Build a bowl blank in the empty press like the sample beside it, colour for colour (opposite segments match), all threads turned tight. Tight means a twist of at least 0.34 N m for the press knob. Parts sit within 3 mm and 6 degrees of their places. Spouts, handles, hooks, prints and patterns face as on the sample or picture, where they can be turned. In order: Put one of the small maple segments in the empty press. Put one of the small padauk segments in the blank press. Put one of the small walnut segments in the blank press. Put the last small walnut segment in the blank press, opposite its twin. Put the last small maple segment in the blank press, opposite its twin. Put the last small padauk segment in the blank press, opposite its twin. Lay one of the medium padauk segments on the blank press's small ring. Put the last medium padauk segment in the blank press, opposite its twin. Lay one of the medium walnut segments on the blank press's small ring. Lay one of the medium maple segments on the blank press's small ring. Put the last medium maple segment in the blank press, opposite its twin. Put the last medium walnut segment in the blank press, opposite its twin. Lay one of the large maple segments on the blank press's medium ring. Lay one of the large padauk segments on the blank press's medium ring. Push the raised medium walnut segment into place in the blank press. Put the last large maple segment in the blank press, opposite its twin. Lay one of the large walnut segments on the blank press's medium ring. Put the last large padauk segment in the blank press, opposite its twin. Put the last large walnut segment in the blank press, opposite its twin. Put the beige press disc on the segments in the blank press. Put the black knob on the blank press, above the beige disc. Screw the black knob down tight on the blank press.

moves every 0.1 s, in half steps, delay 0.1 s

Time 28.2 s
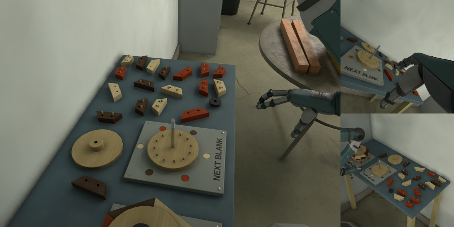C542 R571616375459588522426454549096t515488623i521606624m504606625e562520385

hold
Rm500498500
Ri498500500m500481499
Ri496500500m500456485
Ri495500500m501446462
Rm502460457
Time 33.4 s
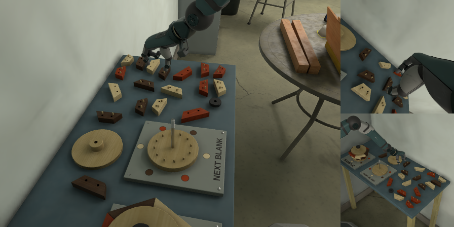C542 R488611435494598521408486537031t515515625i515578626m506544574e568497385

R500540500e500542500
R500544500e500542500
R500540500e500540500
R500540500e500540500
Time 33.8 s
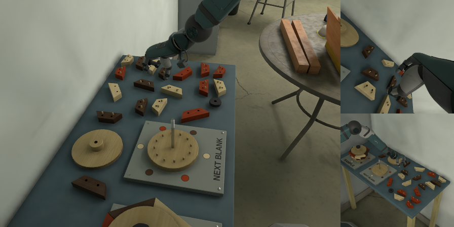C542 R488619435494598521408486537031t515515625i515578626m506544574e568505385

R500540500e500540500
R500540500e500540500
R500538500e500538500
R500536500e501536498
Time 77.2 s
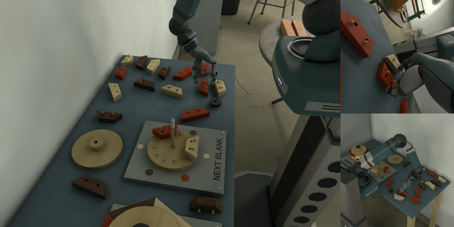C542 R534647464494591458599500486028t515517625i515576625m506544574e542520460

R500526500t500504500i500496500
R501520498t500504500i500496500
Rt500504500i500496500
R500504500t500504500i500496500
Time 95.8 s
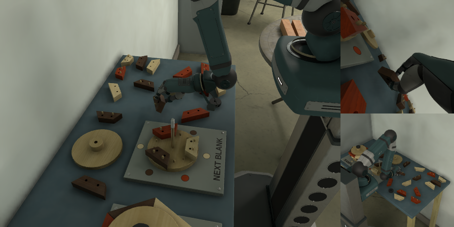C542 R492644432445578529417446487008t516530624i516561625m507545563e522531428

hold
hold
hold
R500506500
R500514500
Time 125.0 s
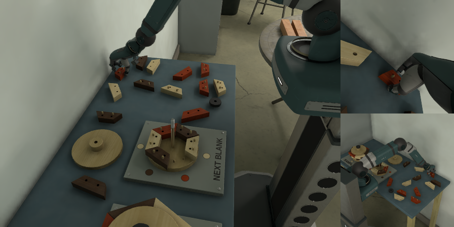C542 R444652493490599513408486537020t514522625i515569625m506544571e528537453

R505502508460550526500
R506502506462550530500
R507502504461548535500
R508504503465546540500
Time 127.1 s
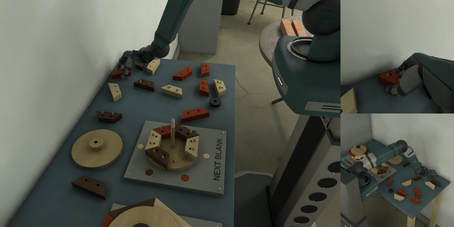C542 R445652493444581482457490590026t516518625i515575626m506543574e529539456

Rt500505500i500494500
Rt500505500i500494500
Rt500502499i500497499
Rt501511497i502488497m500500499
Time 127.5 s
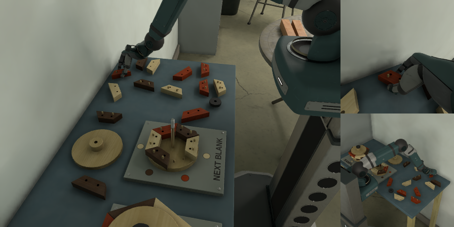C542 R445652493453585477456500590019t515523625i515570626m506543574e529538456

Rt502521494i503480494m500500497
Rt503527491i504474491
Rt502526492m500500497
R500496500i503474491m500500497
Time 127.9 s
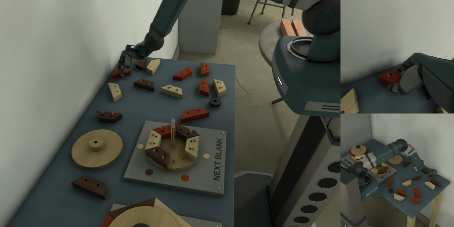C542 R445652493453585477456500590017t515525624i516569625m506544572e529538456

R503486499m500500497
R504470500t503525492m500500497
R515440502
R529416507498504496500m500500497
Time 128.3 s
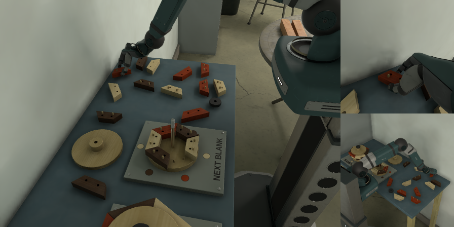C542 R445649493453585477456500590017t515525624i515568625m506544568e530535455

R555402511497506493500
R577404513494510491500m500500497
R597414519492512490500
R609426522491514487500
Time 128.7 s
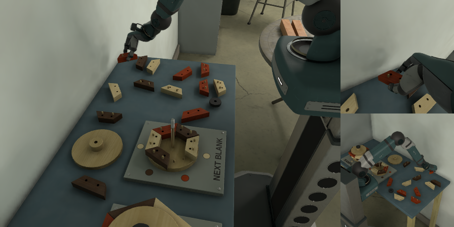C542 R456631495455586477460503592017t515525624i515568625m506544565e539516454

R618438523491516487500m500501499
R623448523490518486500
R626458526490520486500
R629464528490520486500
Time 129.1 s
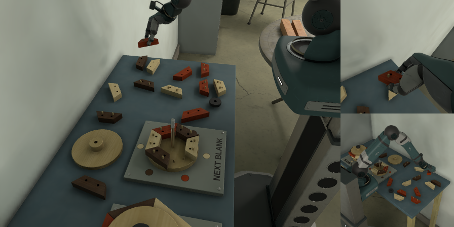C542 R480618499459588477472512595017t515525624i515568625m506544563e555500452

R632470527489522488500
R634476528489524488500
R635480529487526487500
R635484529486528489500
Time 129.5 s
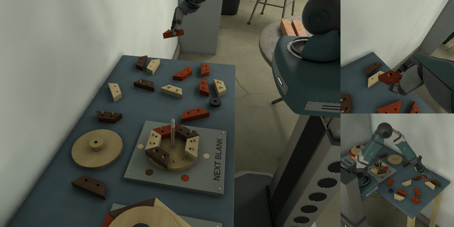C542 R507611504463590476488521597017t515525624i515568625m506545563e570490449

R637490530486530489500
R637494530485532490500
R637498530485532490500
R633502530486532491500
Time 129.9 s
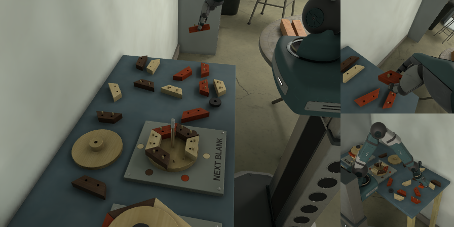C542 R534609509464590475511530595017t515525624i515568625m506545563e582485447

R616508526488528492500
R596512521490524496500
R565516513493516496500
R540514509497508498500
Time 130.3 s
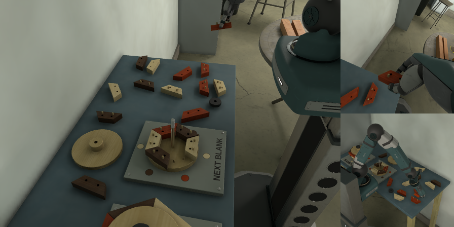C542 R556610514462589475530537588017t515525624i515568625m506545563e589484448

R520508506498504499500
hold
hold
hold
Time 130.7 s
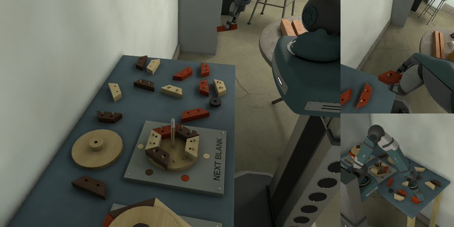C542 R561612515462589475535539585017t515525624i515568625m506545563e590485450

hold
B496500506
B490500516
R503500499 B483500528
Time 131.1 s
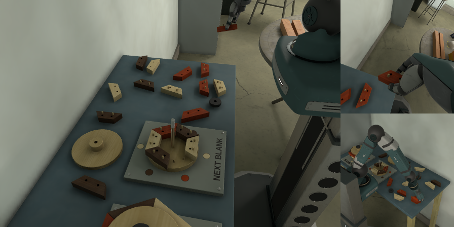C542 R561612514462589475534539586017t515525624i515568625m506545563e590485450

R503500499 B476499539
B469499550
R498498499 B464498559
R501498498500498500500 B459497566
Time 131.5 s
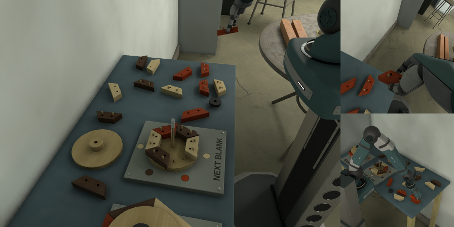C542 R560612506466589470523539589017t515525624i515568625m506545563e596485447

B455497573
B452497576
B450496579
B449496582
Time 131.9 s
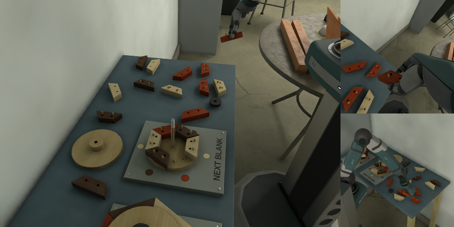C542 R561612491473589463503539592017t515525624i515568625m506545563e608485441

B450496581
R500500500 B451496578
B453496574
B457497568
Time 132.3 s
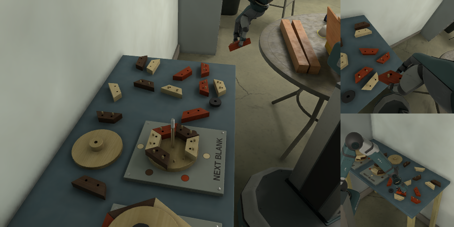C542 R565612475483589458481539590017t515525624i515568625m506545563e623485438

B462497560
B467498552
B473498543
R499500502 B479499532
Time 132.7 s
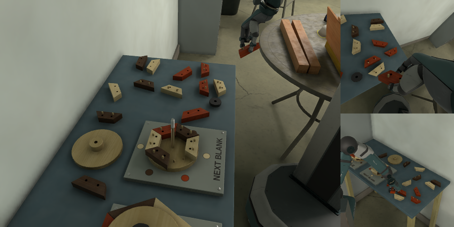C542 R571612465490589456466539586017t515525624i515568625m506545563e635485438

B486499522
B494499510
R500500500500502500500 B502499506
R498500499 B511499509
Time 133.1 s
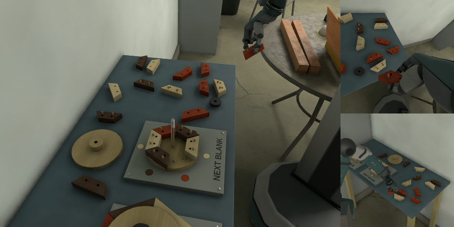C542 R573612463492589455461539584017t515525624i515568625m506545563e639485439

B519500517
B528500526
B536501533
B544501538
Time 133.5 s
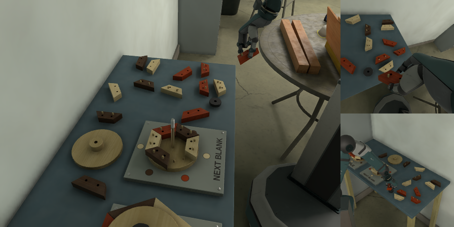C542 R565612453494589455459539582017t515525624i515568625m506545563e634485433

R499500497 B550502543
R499500497 B557502547
B562503552
B567504555
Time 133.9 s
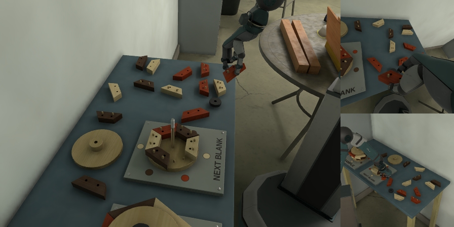C542 R547612424499589454449539577017t515525624i515568625m506545563e619485414

B570504557
B572504556
B573505557
B573505558
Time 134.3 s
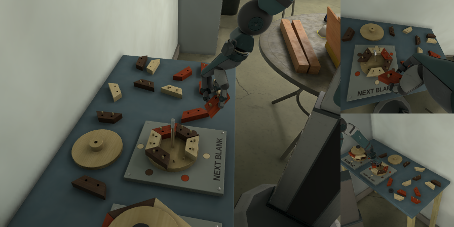C542 R528612382506589455437539568017t515525624i515568625m506545563e601485385

B573505555
B571504552
B568504550
B564504547
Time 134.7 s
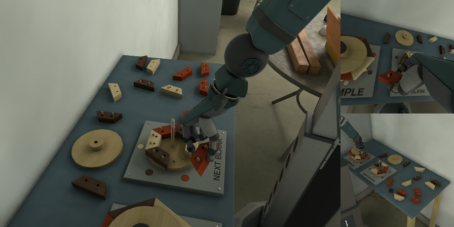C542 R516612337514589457427539557017t515525624i515568625m506545563e587485351

B558503543
B552503537
B545502533
B538502528
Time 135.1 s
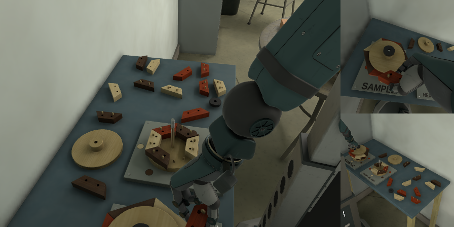C542 R512612301519589459421539547017t515525624i515568625m506545563e580485323

B530502521
B522501515
R501498503 B513501507
hold
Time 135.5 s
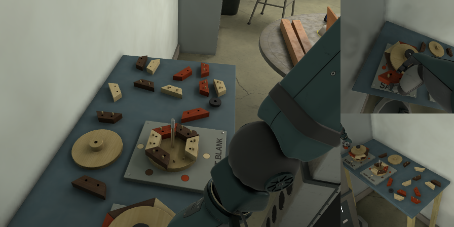C542 R511612283521589460418539542017t515525624i515568625m506545563e578485307

hold
hold
R500500500
hold
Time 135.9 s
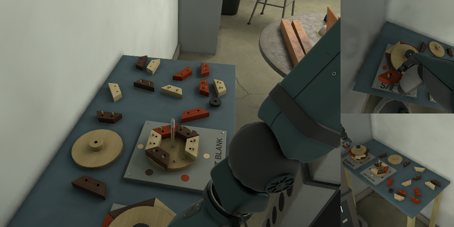C542 R511612284521589460418539542017t515525624i515568625m506545563e578485306

hold
hold
hold
R500494512499504502500 B500500500
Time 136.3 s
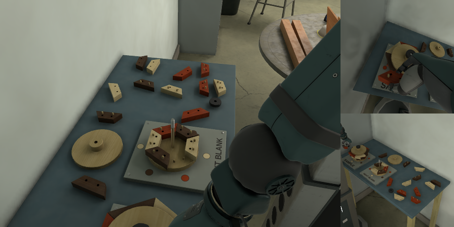C542 R511612283522589460418539542017t515525624i515568625m506545563e578485306

R499488528500508504500
R499486558498516511500
R499488587498522515500
R499494613499530521500
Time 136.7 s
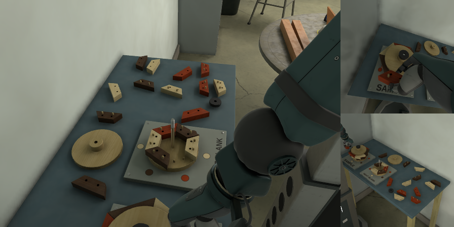C542 R511610291514590458420535548017t515525624i515568625m506545563e581483308

R498500629499536523500
R497508638502538523500
R496512640502536523500t504525493
R497520638505536522500
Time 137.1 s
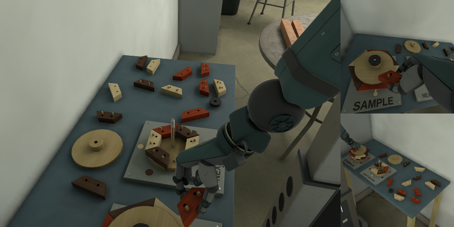C542 R509610316489590457430523567017t515525624i515568625m506545563e583482315

R499528639507536523500
R499536637508534521500
R499546632508530521500
R499560620509528520500
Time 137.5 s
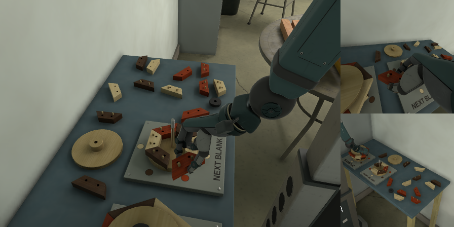C542 R508616343465587466445511583017t516524624i515568625m506545563e576486326

R500572609510524518500
R501576581509518513500
R503572552505510508500
R503556528502506504500
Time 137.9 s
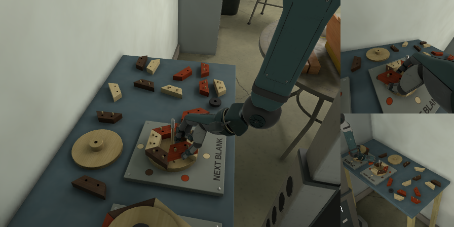C542 R506630362452584476458501591017t516524625i515568625m506545563e563499340

R503536514
R503516507
hold
R502500501t501525492
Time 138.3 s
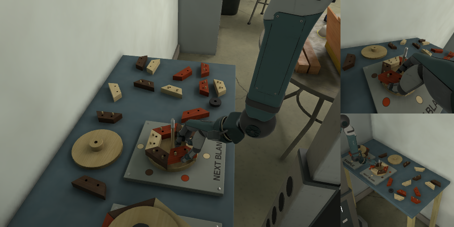C542 R507637365450584478459500591017t516524625i515568625m506545563e557507346

hold
R500502500
R500508500503498499500
R499516502504496498500
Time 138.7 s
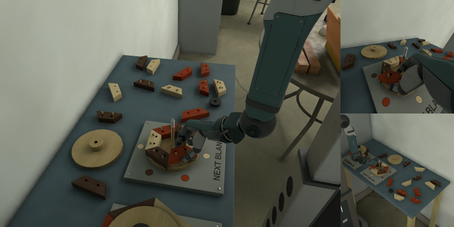C542 R507637365450584478459500591017t515525624i515568625m506545563e557507346

R497518505
R497516508501500498500
R498514506
R500512504
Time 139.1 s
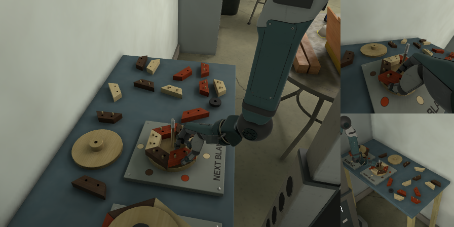C542 R506641366452585479458499591017t515525624i515568625m506545563e555510347

R499512502
R500516500
R500520500
R502524501
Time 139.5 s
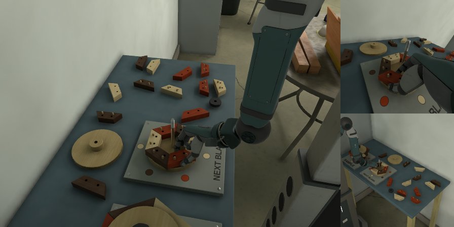C542 R506643366452585479458499591017t515524624i515568625m506545563e553513348

R500520500
hold
hold
R501504498t500513497i502487497
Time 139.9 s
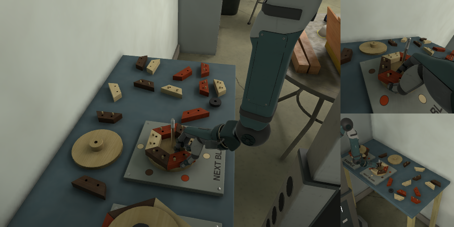C542 R506645366451585479458498591017t517524624i515568625m506545563e552515349

R501496498t500499500i500499500
R500496500t500498500i500502500
R500494500t500496500i500503500
R501484498t500493500i500507500m500499503
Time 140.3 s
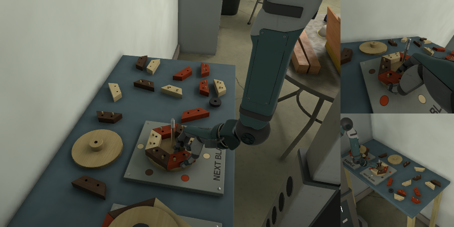C542 R506644366452585479458499591021t516522624i515571625m506545563e553514349

R501468498501498498500t500498500i500502500m500499505
R501442491504496498500t499495500i500505500m500500506
R500418481507490497500i500504500m500500506
R499400464513480494500m500500505
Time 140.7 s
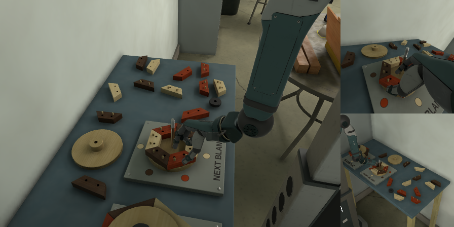C542 R507635365453586479456498590028t516517624i515576626m506544569e557508346

R496392447520468491500m500500504
R487398435530454486500
R474408433540444482500
R453430454547440482500m500500501
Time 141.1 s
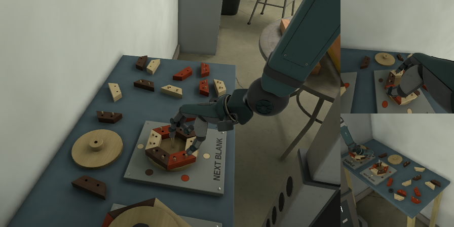C542 R506614355465592484433488574032t515515624i515578626m506544573e572490333

R436450478548442483500
R427474506545452486500
R434490522535464489500
R454502523523478493500
